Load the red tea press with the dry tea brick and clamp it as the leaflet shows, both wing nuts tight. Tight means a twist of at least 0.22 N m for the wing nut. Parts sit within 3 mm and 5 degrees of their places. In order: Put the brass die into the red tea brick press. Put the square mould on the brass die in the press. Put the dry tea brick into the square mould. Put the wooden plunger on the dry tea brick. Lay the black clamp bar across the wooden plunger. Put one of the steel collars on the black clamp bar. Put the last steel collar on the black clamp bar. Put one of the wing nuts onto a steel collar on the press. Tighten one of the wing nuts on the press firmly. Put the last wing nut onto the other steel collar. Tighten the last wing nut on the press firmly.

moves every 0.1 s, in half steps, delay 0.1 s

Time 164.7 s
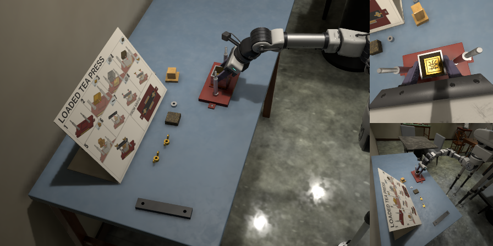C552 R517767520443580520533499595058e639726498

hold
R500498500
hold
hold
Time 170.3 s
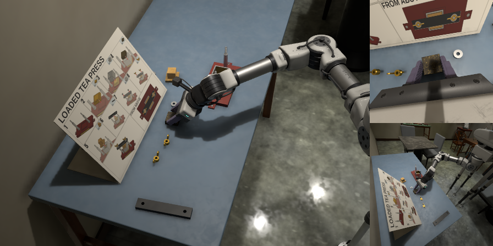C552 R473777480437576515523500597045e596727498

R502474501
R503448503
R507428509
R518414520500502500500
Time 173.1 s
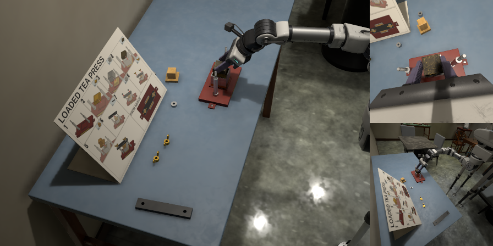C552 R517756520439576522532499595045e641723498

R501506498
R501514498
R501516498
R500514500
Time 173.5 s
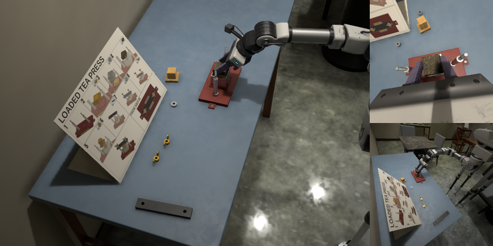C552 R517759520439576522532499595045e642724498

R500514500
R500516500
R502514501
R502510501
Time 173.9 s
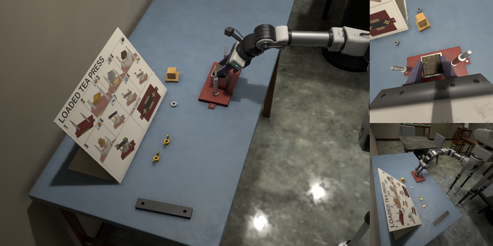C552 R517762520439576522533499595045e642725497

hold
hold
hold
R500500500500500500513
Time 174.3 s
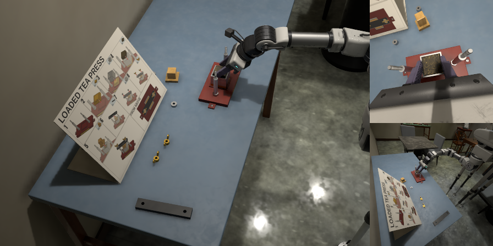C552 R517762520439576522533499595045e642726497

hold
hold
R500498500
hold
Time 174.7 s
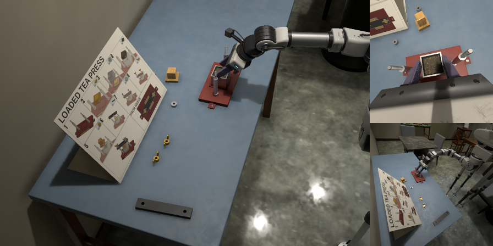C552 R517762520439576522533499595058e642726497

hold
hold
hold
R498490499
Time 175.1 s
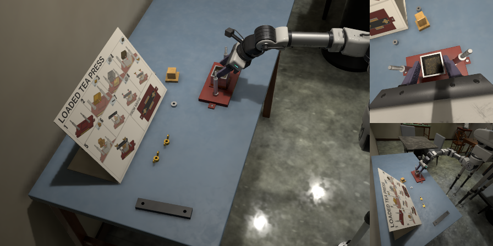C552 R517762520439576522532499595058e642726497

R496478500
R485462505500496500500
R468452509501494503500
R439462516501490503500
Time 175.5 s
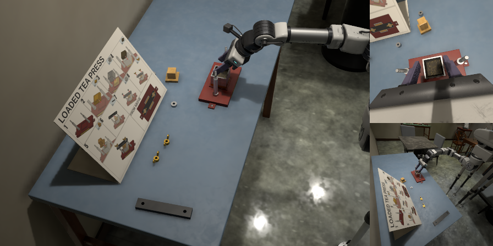C552 R514755521438576520530499595058e639722498

R415478523501486503500
R395492528498482504500
R386498531500480504500
R389506528500480504500
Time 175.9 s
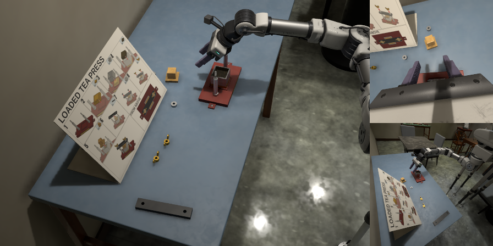C552 R494752527435575512519500598058e619722501

R399516524500484504500
R425532519501490503500
R450540512501494503500
R474536506
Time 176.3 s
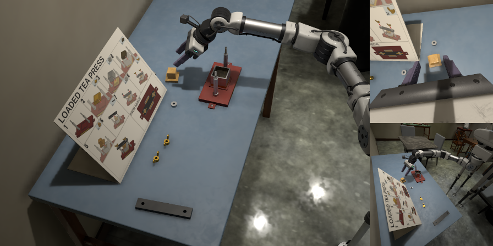C552 R478756531433574507510500599058e604725500

R486526503
R493516501
R496512500
hold
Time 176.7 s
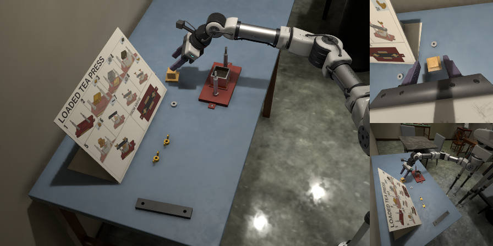C552 R475761531432573507510500600058e600728499

hold
hold
hold
hold
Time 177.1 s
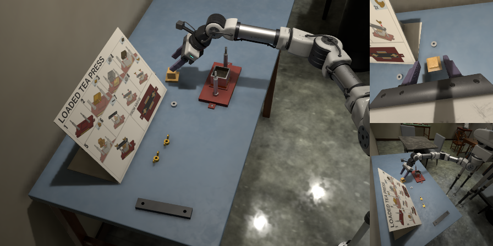C552 R475761531432573507510500600058e600728499

R496512500
R491524501
R487534501
R488536502
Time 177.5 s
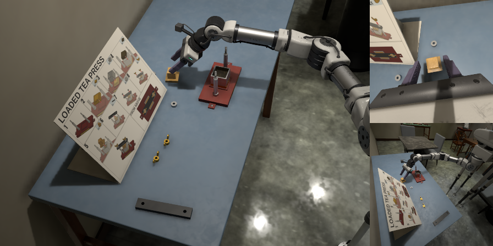C552 R473766531432573507510500600058e598730498

R491532501
R492528499
R496520500
R497512501501500498460
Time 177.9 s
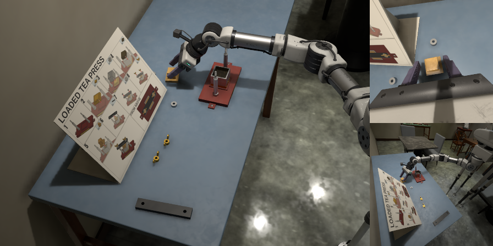C552 R472771531432573507510500600058e596733497

R499506502500500500460
R500504500500500500460
hold
R500500500500500500460
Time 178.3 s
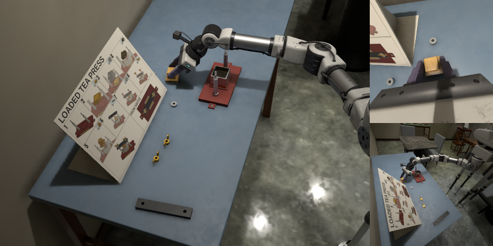C552 R472772532432573507510500600032e596734497

R500498500500500500469
hold
hold
R500500500
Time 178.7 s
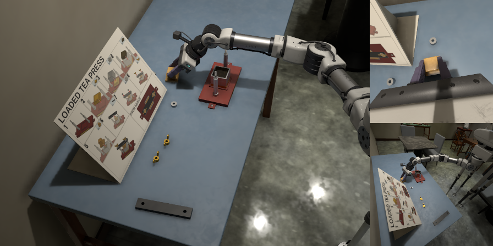C552 R472772532432573507510500600031e596733497

hold
hold
R500488500
R502472501
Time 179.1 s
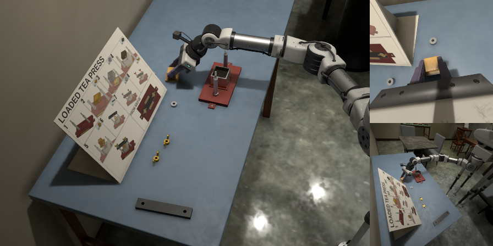C552 R471772532432573507510500600031e596733497

R512448498500502500500
R526434494500504500500
R557434487500508500500
R588446480500512500500
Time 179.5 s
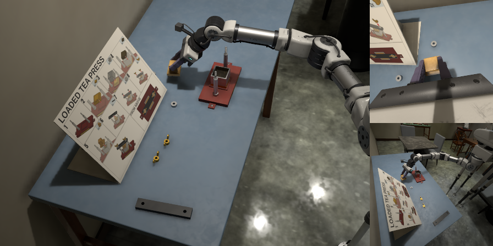C552 R475761531432573508512500599031e599729499

R612456475500516500500
R621462470500518500500
R621468470500518500500
R613472473500516500500
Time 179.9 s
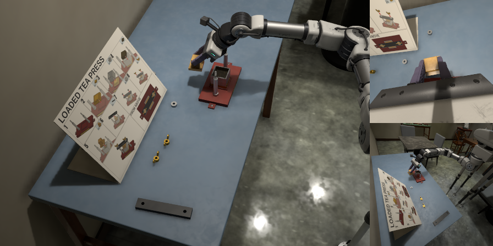C552 R501752524434573518525499597031e629721500

R591482479498514499500
R565496484498510499500
R537510489
R519518495
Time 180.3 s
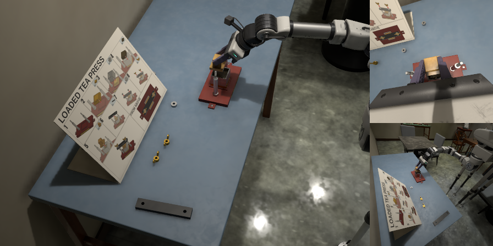C552 R516750520435573523532499595031e643720497

R507516499
R502510501
hold
R500502500
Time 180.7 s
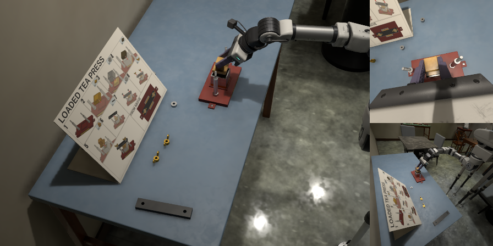C552 R517753520436573522532499595031e644722497

R500500500500502500500
R500500500
hold
hold
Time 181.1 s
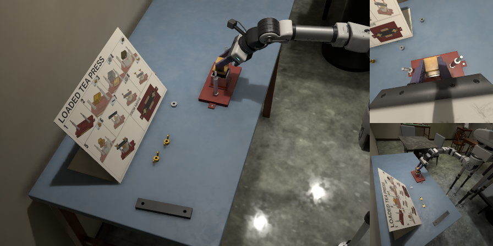C552 R517753520436573523533499594031e644721497

hold
R500506500
R500512500
R500516500
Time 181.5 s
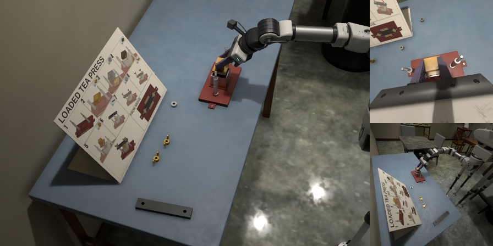C552 R517754520436573523533499594031e644722497

R500514500
R501512498
R501512498
R500514500
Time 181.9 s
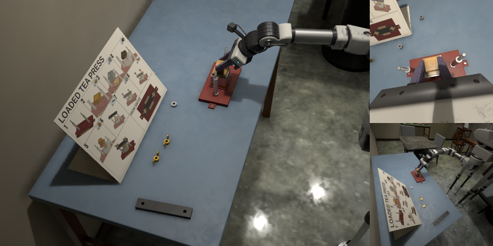C552 R517757520436573523533499594031e644724497

R500516500
R500514500
R500508500
hold
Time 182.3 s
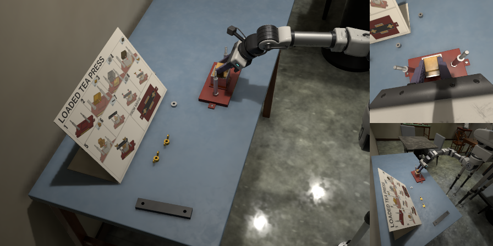C552 R517759520436573523533499594031e644725497

hold
R500502500501500498515
hold
R500500500
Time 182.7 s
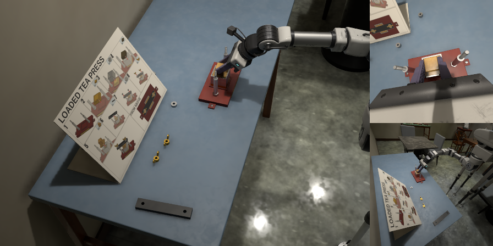C552 R517759520436573523533499594031e644725497

hold
hold
hold
hold
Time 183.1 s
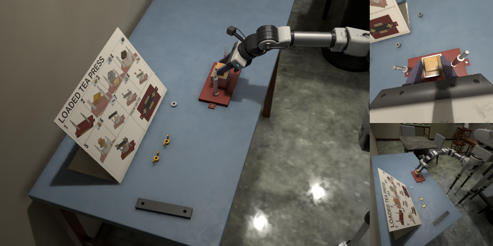C552 R517759520436574523533499594046e644725497

hold
R500488500
R500472500
R498444495
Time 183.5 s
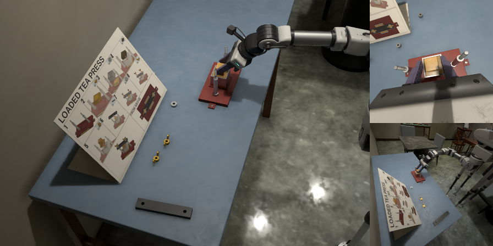C552 R517758520436573523533499594046e644724497

R495424487500500500510
R487416464500498500500
R479424440
R470448410499498497500
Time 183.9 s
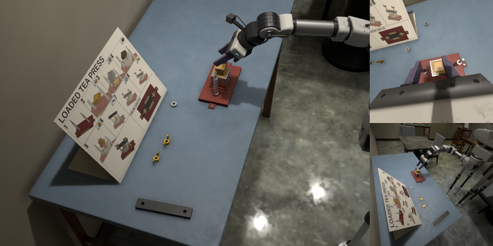C552 R515742515436573523532499595056e642717497

R464476388499498497500
R459500375499496497500
R459514373499496497500
R460518371499496497500
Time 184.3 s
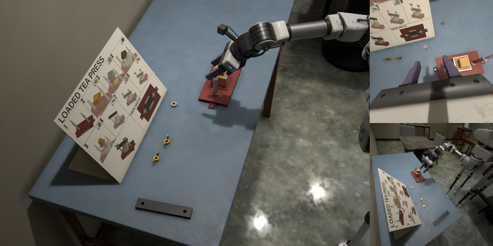C552 R506739488437575521530499595056e630707499

R460518371499498497500
R459518373499498497500
R459518373499496497500
R459520373499496497500
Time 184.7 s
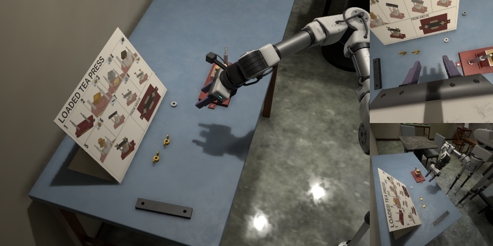C552 R498743461438576519528499596056e610703499

R459518373499496497500
R457518372499496497500
R459518373499496497500
R459518373499498497500e378488445
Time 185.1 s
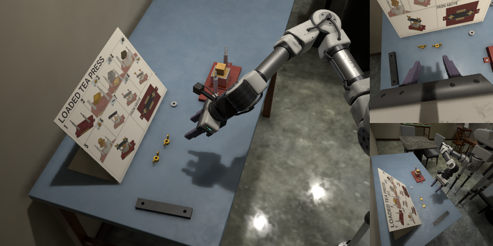C552 R489747435439578517526499597056e584701492

R459518373499498497500e380488433
R460518371499496497500
R459522375499496497500
R460534386499496497500
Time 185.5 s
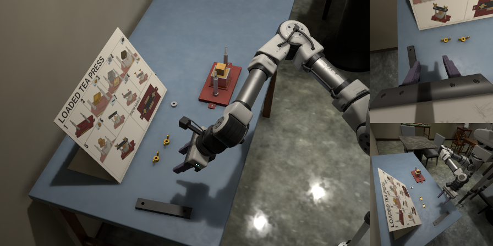C552 R481750411440579515524500597056e566700481

R462548402
R466560434
R473564465
R482552486498498499500
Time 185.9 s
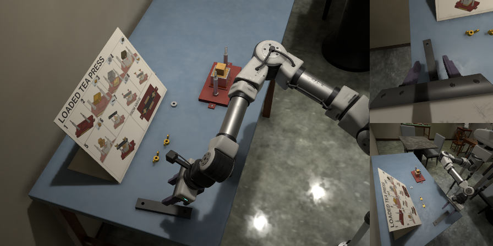C552 R473761394441580514523500597056e548704466

R491536496
R496522500
R497514501
R497506501
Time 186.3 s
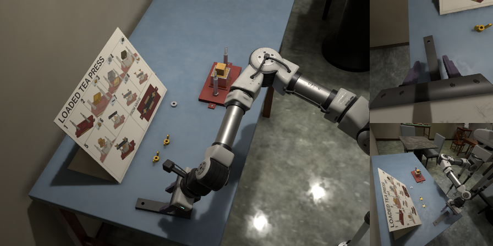C552 R471768393441580513522500597056e546709464

hold
hold
hold
hold
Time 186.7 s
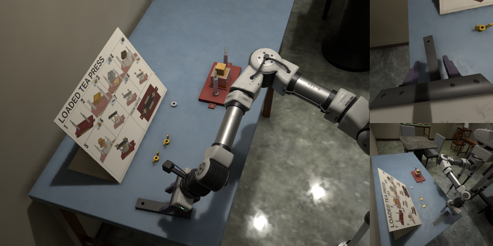C552 R471768393441580513522500597056e546710464

R496510500
R491522501
R488534502
R487540501502502501500
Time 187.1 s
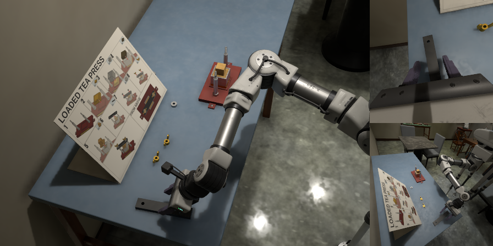C552 R470771393441580513522500597056e546711464

R488538502
R493528501500500500500
R497518501
R497510501500500500460
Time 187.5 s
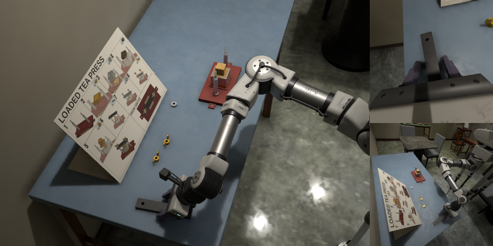C552 R468778393441580514523500597056e544715463

R498506499500500500460
R498504499500500500460
hold
R500500500
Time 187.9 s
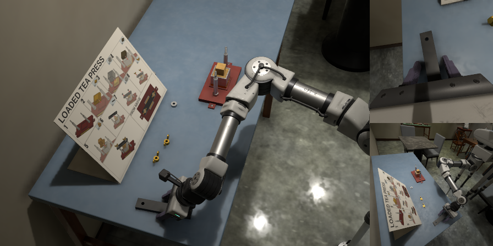C552 R467779393441580514523500597052e544716463

R502500501500500500460
R500500500500500500468
hold
hold
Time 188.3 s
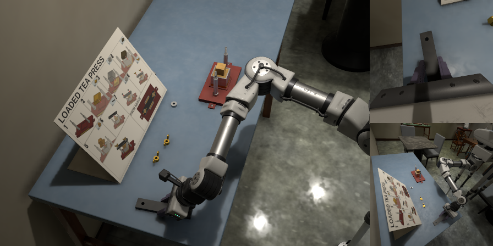C552 R467779393441580514523500597032e544716463

hold
hold
R500488500
R501474503
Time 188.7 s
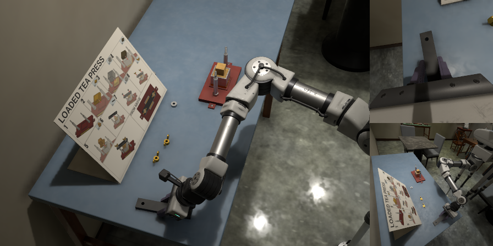C552 R467779393442580514523500597032e544716463

R501446507500502500500e507466505
R504426517500506500500e510454506
R512416539500514500500
R520424567501524503500
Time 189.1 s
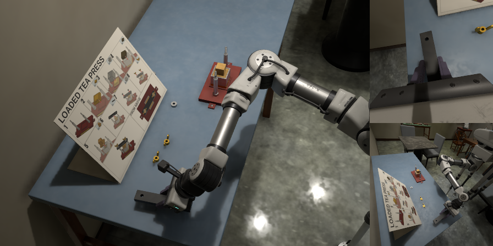C552 R469766397443580517528500596032e547708465

R530440596501534503500
R536458617500542500500
R541470627500546500500
R542474630502548501500
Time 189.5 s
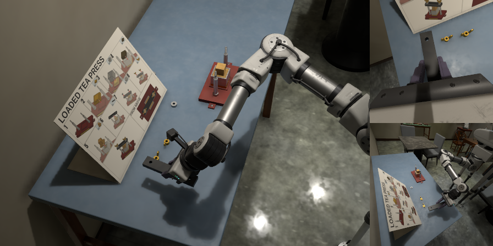C552 R475757416448580529549500587032e554703472

R544474630502548501500
R544474629502548501500
R544476629502546501500
R543476628502546501500
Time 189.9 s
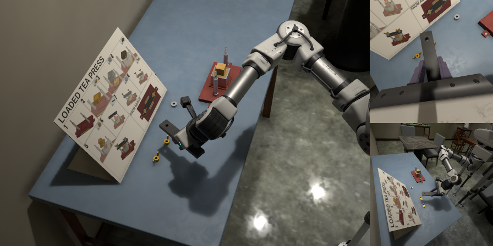C552 R485752446462580547578500563032e569699483

R544474629500548500500
R543474626502548501500
R544474624502546501500
R544474624502546501500
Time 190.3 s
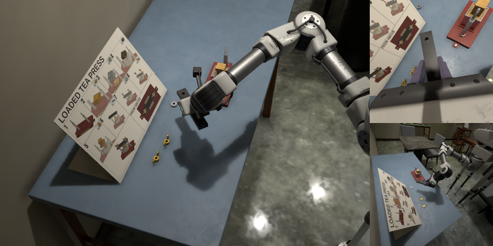C552 R494748472480580557594500534032e580697489

R546472625502546501500
R545474622502546501500
R546474620502546501500
R545474618502546501500
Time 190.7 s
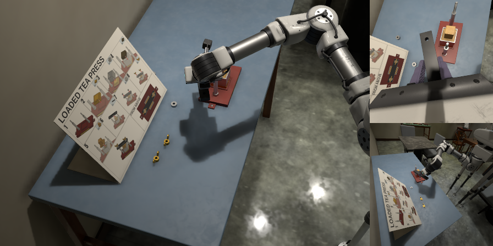C552 R503743498499580561600500501032e589695492

R542476613502544501500
R537480600502538501500
R529490577503530499500
R521500554501522498500
